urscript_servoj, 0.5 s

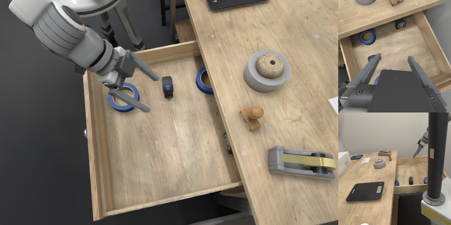R joints -19 53 48 93 -15 31 -48, 300 536 234, -21 50 -84, 94 33 -4, 80. Torso joints 233. Camera 462 718 716, -28 -21 -94, -55 84 -3
servoj([-0.3392, 0.9238, 0.8462, 1.6213, -0.2607, 0.5338, -0.8421])
rq_move(0)
set_torso([0.233])

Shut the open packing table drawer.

servoj([-0.0350, 1.1080, 0.9793, 1.5173, -0.2906, 0.7535, -1.2335])
